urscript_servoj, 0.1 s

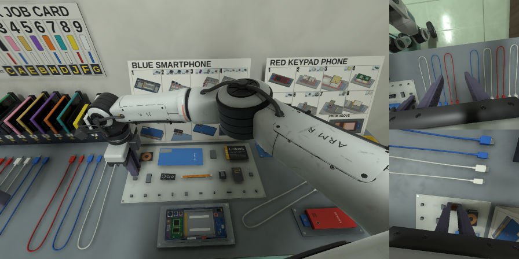R joints 82 -11 -102 51 -90 78 -12, 494 92 12, 0 0 -100, 97 -25 0, 18. L joints 119 73 -116 113 98 -89 26, 396 364 166, 0 0 -100, 20 98 0, 60. Torso joints 360. Base. Camera 147 -21 527, 66 -18 -73, -26 -97 0
servoj([1.4337, -0.2003, -1.7757, 0.8988, -1.5687, 1.3534, -0.2019]) # right
rq_move(219) # right
servoj([2.0778, 1.2773, -2.0173, 1.9689, 1.7189, -1.5559, 0.4592]) # left
rq_move(136) # left
set_torso([0.360])
set_base([0.000, 0.000, 0.0000])

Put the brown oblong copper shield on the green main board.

servoj([1.4319, -0.2013, -1.7764, 0.8963, -1.5686, 1.3526, -0.1988]) # right
rq_move(222) # right
servoj([2.0775, 1.2764, -2.0173, 1.9676, 1.7193, -1.5559, 0.4586]) # left
